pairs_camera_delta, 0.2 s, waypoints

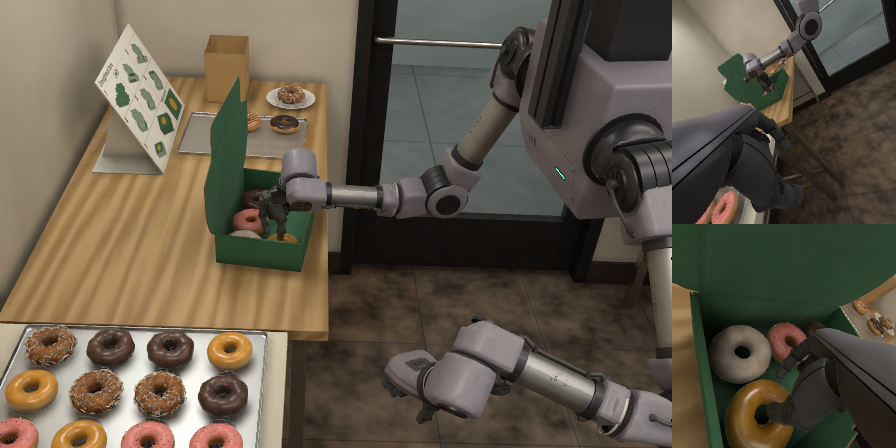R -144 17 1778, 2 88 47, -56 -38 74, 18, tips 15 23 125, 22 69 126, 5 44 66, -12 41 59, -27 39 53. L 126 284 1217, -11 71 69, 32 69 -65, 30, tips 15 -16 124, 23 -77 126, 5 -44 74, -11 -40 66, -27 -37 60. Base. Camera 1922, 5 -82 -57

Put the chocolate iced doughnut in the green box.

R: position x=+2 y=-35 z=-23 rotation rx=+0.0 ry=+0.0 rz=-0.1 grip=+3 thumb thumb_x=+0 thumb_y=-2 thumb_z=+0 index index_x=+0 index_y=+2 index_z=+0 middle middle_x=+0 middle_y=+0 middle_z=+5 ring ring_x=+0 ring_y=-1 ring_z=+4 little little_x=+0 little_y=-1 little_z=+3 | L: grip=-1 thumb thumb_x=+0 thumb_y=+0 thumb_z=+0 index index_x=+0 index_y=+0 index_z=+0 middle middle_x=+0 middle_y=+0 middle_z=+0 ring ring_x=+0 ring_y=+0 ring_z=+0 little little_x=+0 little_y=+0 little_z=+0 | base forward=+0 left=+0 turn_left=+0.0
